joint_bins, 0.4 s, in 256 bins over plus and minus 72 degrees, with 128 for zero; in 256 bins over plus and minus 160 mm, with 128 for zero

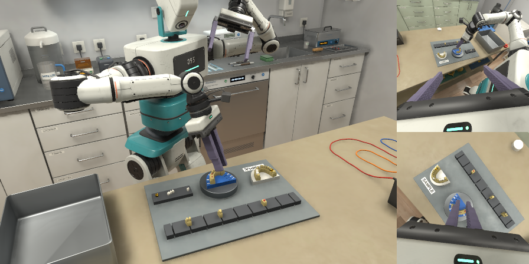R joints 121 69 -115 126 -94 73 48, 443 -281 102, 34 5 -94, 14 -99 0, 19. L joints 89 44 -29 132 -64 89 49, 280 57 347, 20 -71 -68, -79 -53 31, 128. Torso joints 356. Camera 812 -907 594, -51 72 -46, 83 56 -4

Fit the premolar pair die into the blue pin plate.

127 145 131 113 140 130 69 56 128 128 128 128 128 128 128 255 128
